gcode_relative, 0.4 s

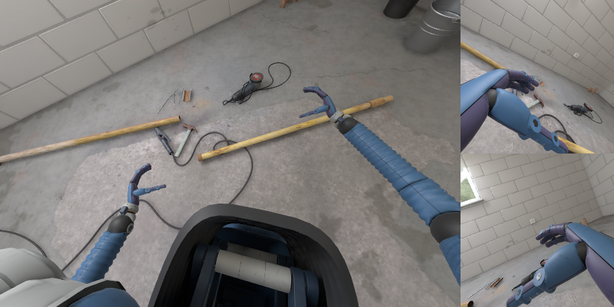R 877 -151 322, 8 98 -18, 93 -1 38, 116, tips 15 -27 139, 23 111 142, 6 111 142, -11 112 137. L 374 484 306, 81 -54 -25, -56 -83 -1, 116, tips 15 27 139, 23 -111 142, 6 -111 142, -11 -111 137. Camera 254 20 1010, 38 18 -91, 21 -97 -11

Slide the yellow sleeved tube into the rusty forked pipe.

T1 G91 G1 X1.3 Y0.2 Z-24.6
T2 G91 G1 X1.1 Y0.1 Z-27.3 A0.1 B-0.1 C0.0 S116.2
